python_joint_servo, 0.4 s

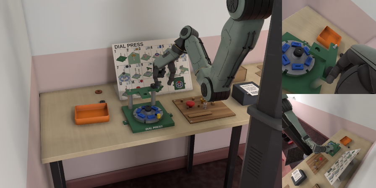R joints 19 19 100 40 -109 -70, 591 -36 916, 1 0 -100, 39 92 1, 21, tips 19 26 148, 20 80 149, 8 52 89, -13 48 79. Torso joints 678. Base. Camera -533 767 1588, 76 -45 -47, -52 -85 -1
arm.servo_j([0.328, 0.330, 1.743, 0.700, -1.905, -1.215])
arm.gripper.move(0.021)
arm.move_thumb(0.019, 0.026, 0.148)
arm.move_index(0.020, 0.080, 0.149)
arm.move_middle(0.008, 0.052, 0.089)
arm.move_ring(-0.013, 0.048, 0.079)
torso.move(0.678)
base.move(0.000, 0.000, 0.000)

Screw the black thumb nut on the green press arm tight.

arm.servo_j([0.284, 0.289, 1.805, 0.693, -1.906, -1.173])
arm.gripper.move(0.023)
arm.move_index(0.019, 0.086, 0.150)
arm.move_ring(-0.013, 0.048, 0.080)
